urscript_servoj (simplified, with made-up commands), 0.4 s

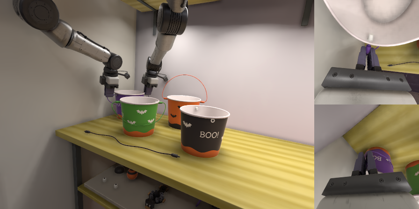R joints 29 -3 -4 38 8 -53 63, 576 -167 140, 24 13 -96, -85 -45 -27, 9. L joints 21 2 -51 59 3 -68 -13, 462 44 140, 24 12 -96, -85 -45 -27, 9. Torso joints 697. Base. Camera -407 -73 275, 97 -15 -21, -15 -99 6
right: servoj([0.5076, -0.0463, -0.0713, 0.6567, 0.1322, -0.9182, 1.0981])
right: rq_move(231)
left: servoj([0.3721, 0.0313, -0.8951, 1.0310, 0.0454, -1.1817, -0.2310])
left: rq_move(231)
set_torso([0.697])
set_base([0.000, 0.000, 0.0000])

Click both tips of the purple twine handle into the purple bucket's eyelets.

right: servoj([0.4914, -0.0524, -0.0756, 0.6805, 0.1215, -0.9129, 1.1085])
right: rq_move(254)
left: servoj([0.3859, 0.0126, -0.8989, 1.0020, 0.0351, -1.1830, -0.2264])
left: rq_move(255)
set_base([0.000, 0.000, -0.0001])
